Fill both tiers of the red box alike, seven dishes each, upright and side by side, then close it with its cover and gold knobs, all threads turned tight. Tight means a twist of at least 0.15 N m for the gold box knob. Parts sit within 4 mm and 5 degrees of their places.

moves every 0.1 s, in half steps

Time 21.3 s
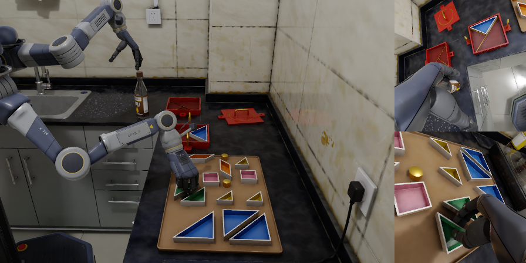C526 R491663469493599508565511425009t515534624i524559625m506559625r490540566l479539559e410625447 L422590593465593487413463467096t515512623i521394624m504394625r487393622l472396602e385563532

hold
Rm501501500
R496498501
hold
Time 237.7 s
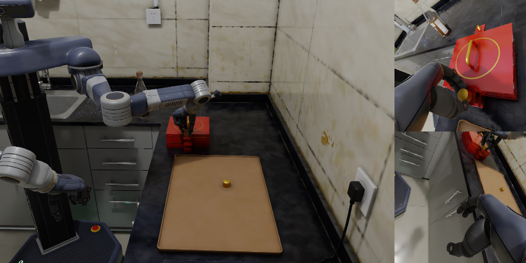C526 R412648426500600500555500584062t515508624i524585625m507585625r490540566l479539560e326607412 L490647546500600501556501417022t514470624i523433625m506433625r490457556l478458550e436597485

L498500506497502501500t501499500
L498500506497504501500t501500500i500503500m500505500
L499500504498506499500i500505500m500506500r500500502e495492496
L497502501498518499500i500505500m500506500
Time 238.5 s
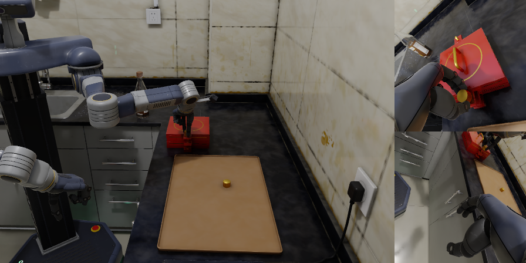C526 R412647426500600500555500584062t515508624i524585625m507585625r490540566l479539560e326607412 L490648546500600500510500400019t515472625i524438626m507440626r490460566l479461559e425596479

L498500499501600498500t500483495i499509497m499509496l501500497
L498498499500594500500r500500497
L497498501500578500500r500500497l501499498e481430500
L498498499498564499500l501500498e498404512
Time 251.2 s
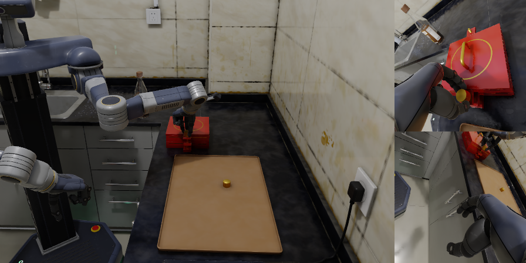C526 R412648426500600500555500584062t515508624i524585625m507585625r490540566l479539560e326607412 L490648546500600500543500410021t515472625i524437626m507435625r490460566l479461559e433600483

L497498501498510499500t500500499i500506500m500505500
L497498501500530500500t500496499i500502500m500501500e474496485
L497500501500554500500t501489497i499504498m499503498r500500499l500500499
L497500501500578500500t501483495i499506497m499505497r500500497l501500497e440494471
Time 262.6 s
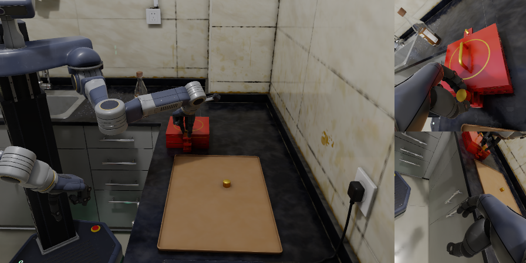C526 R412648426500600500555500584062t515508624i524585625m507585625r490540566l479539560e326608412 L490648546500600500539500408021t515472625i523437626m506436625r490460566l478461559e431603483

L497498501500532500500i500502499m500505500e470498483
L497500501499560497500t500495499i500503499m500500499
L498500499498588499500t501488497i499504499m500501499r500500498l501500499e434500471
L498498499500604500500t501483496i499508498m500504498r500500497l501500497e433486473
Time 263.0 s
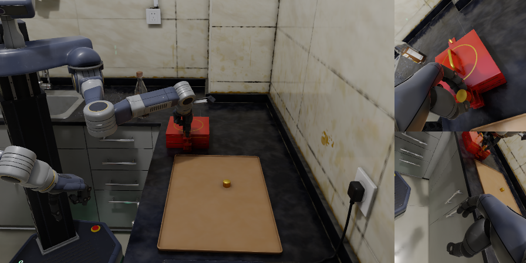C526 R412647426500600500555500584062t515508624i524585625m507585625r490540566l479539560e326607412 L490649546500600499498499400019t516471625i524437626m506438625r490460566l479461559e422603478

L497498501501598498500t501483495i498510497m500506497r500500497e444462477
L499498502501584498500t500484495i498511497m500507497r500500497l500500497e467410485
L499498502501576498500r500500497e494358504
L497498501501568498500r500500497l500500498
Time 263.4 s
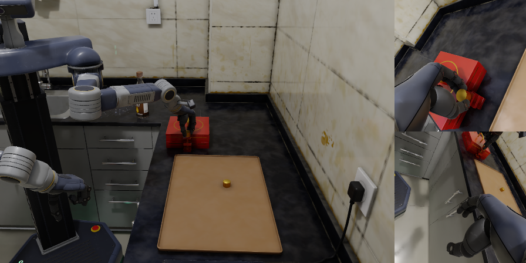C526 R412648426500600500555500584062t515508624i524585625m507585625r490540566l479539560e326607412 L490649546500600499436499423017t516470624i524438626m506438625r490460561l479460556e416583476

L497498501500560500500r500500497l501499498e520400528
L497498501500556500500e529418533
L497498501500554500500r500499497l500499498
L497498503500560500500
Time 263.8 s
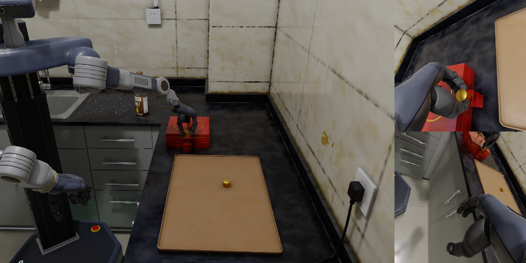C526 R412647426500600500555500584062t515508624i524585625m507585625r490540566l479539560e326607412 L490649546499600500410499457017t516470624i524438626m506438625r491460558l479459553e421567482

L497498501500570500500e554510522
L497498501499574497500r499499499l500499498
L497498503498588499500e583512547
L497498501498604499500
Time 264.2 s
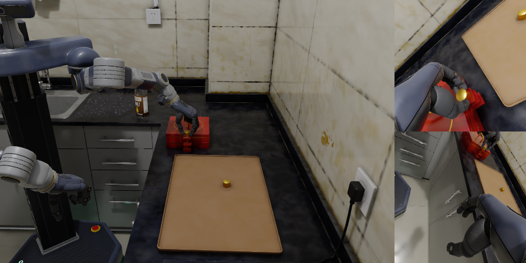C526 R412648426500600500555500584062t515508624i524585625m507585625r490540566l479539560e326607412 L490649546500600501401500513017t516469624i524438626m506438625r490459557l478458551e435569489

L499498502498612499500r500498499e596514577
L499498502498616499500e584516577
L497496503497604501500
L497496503497584501500e543520548
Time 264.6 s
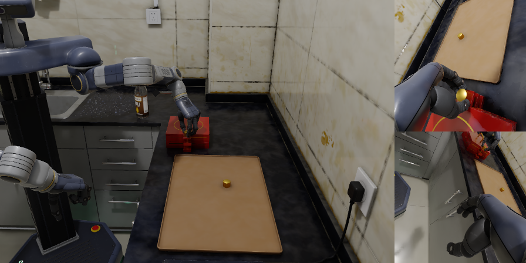C526 R412648426500600500555500584062t515508624i524585625m507585625r490540566l479539560e326607412 L490649546500600500441500581017t516470624i524438626m506438625r490457556l478458551e453573504

L497498503497552501500
L497496503499522502500
hold
L497496503500500500500t499485496i498511496
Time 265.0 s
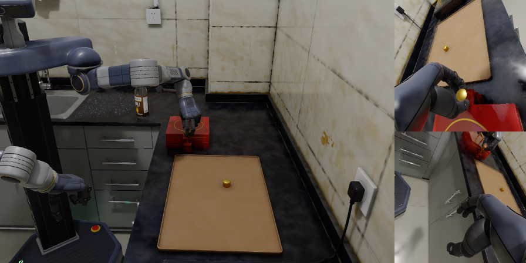C526 R412648426500600500555500584062t515508624i524585625m507585625r490540566l479539560e326607412 L490649546500600500463500593017t516470624i524438626m506438625r490457556l478458551e456575508

hold
Lt499487496i499510496
L497498503500498500500t499494498i499505499m500503499
L497498503500494500500t500501500i500500501m500499500
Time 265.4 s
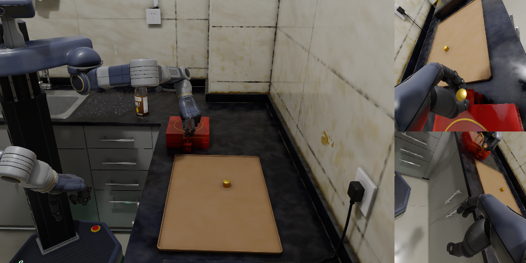C526 R412648426500600500555500584062t515508624i524585625m507585625r490540566l479539560e326607412 L490649546500600500462500593017t516470624i525438626m506438625r490457556l478458551e456575508

L497498503499476502500t500502500i499498500m500498500
L497498501499450502500t500503500i499497500m500497500e479486476
L498498499500424500500t500504500i499497499m500497500
L496498499500404500500t500502500e441480438
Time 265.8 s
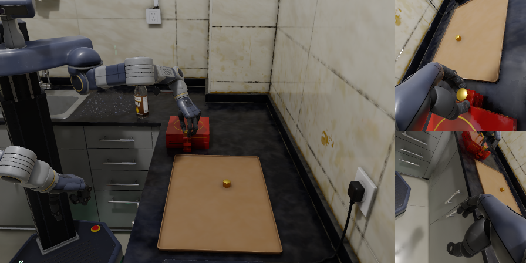C526 R412648426500600500555500584062t515508624i524585625m507585625r490540566l479539560e326607412 L490649547500600500432500574024t516473624i524434626m506434625r490457556l478458551e451572503

L496498499500394500500t500501500i500496500r500501502l500501501e423482427
L496498499500392500500i500498500r500503503l500502505e408486422
L497498501502398501500r500501505l500501504
L498498499503410499500i500501499m501499500r500501503l501502504e409490446
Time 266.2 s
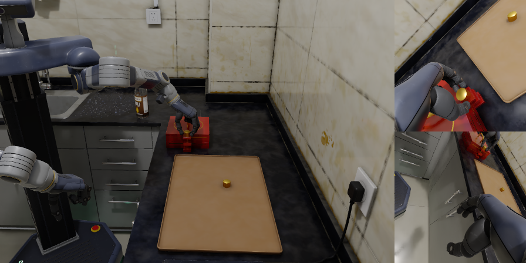C526 R412647426500600500555500584062t515508624i524585625m507585625r490540566l479539560e326607412 L490649546499600499400499504027t516474624i523431626m506433625r490459559l478460554e434569488

L498498499503420499500r500500502l501501504
L500498500500432500500t499500500r500501505l501501504e443464487
L502498501500444500500
L503498499502450501500r500501503e467516480
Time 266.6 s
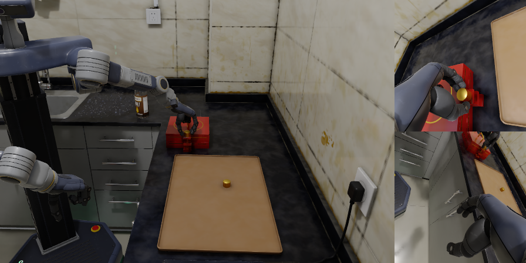C526 R412648426500600500555500584062t515508624i524585625m507585625r490540566l479539560e326607412 L489649546500600499412499453027t515474624i523432625m507432625r490460564l479461559e421563484

L503500499503450499500r500500502l500500501e467568461
L500500500501444498500r500500501e467618453
L498500499500438500500
L497498501500452500500
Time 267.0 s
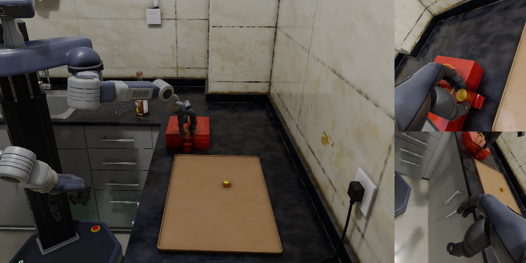C526 R412648426500600500555500584062t515508624i524585625m507585625r490540566l479539560e326607412 L490649546500600500438500421027t515474624i523432625m507432626r490460566l479461560e415583476

L499498504500478500500
hold
hold
hold
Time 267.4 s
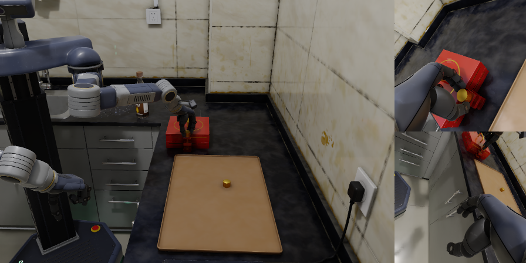C526 R412648426500600500555500584062t515508624i524585625m507585625r490540566l479539560e326607412 L490648546500600500446500416027t515474624i523432625m507432626r490460566l479461560e415586476

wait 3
L497498501
hold
hold
Lt500498500i500501500m500502500
Lt500495500i500504500m500506500
hold
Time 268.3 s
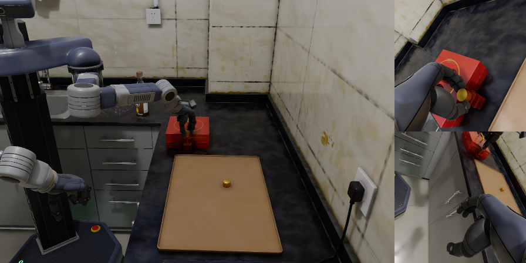C526 R412648426500600500555500584062t515508624i524585625m507585625r490540566l479539560e326607412 L490648546500600500446500416023t515472624i524433625m507434626r490460566l479461560e415586476

Lt500496500i500504500m500506500
Lt500501500i500504500m500501499
Lt500497499i500501500m500503499
Lt501485495i499505498m499508496r500500498l500499498
Lt503474491i498510497m499513495r500500497l501500497
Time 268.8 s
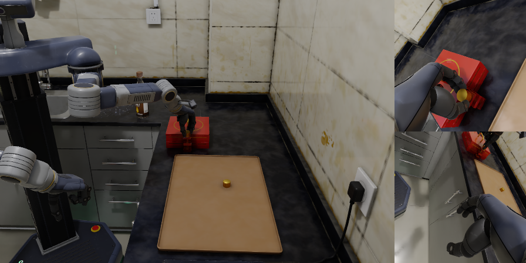C526 R412648426500600500555500584062t515508624i524585625m507585625r490540566l479539560e326607412 L490648546500600500446500416018t515470624i524437625m506437625r490460565l478461559e415586476

Lt503470488i498513495m499515493r500500497l501500497
L497498501500514500500r500500497l501499497
L498498499500536500500t503472489m499515493r500500497l501500497
L500498500498550499500r500500497l500500498e511426517
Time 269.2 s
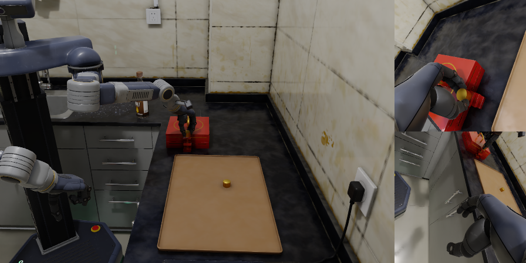C526 R412648426500600500555500584062t515508624i524585625m507585625r490540566l479539560e326607412 L490648546500600500432500427016t515468624i524437625m506437625r490460561l479460555e415582476

L498500499498554499500i498513496r500500497l500500498
L497500501500556500500e523460518
L497500501500562500500t502473489r500499498l500499498e527526501
L499498502500568500500e542552502
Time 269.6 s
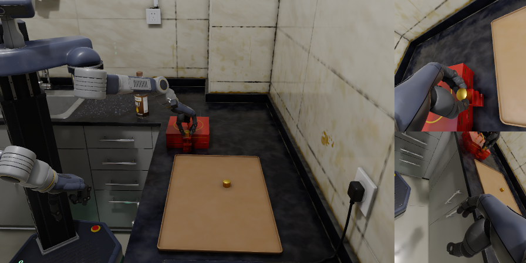C526 R412647426500600500555500584062t515508624i524585625m507585625r490540566l479539560e326607412 L489649546500600500407499463016t515468624i524436625m505437625r490460558l479460553e420575479

L500498500500574500500
L500498500500578500500i498514495r499499499l500499499
L499498502499580497500
L500498500498580499500e579502552
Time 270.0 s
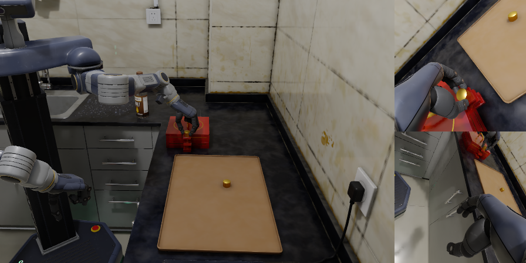C526 R412648426500600500555500584062t515508624i524585625m507585625r490540566l479539560e326607412 L490649546500600500402500520016t514468624i524437625m505438625r490459557l478459552e435581485

L498498499500580500500r500499499l500499499
L498498499500580500500e566500560
L498498499499580502500e558492560
L498498499497580501500
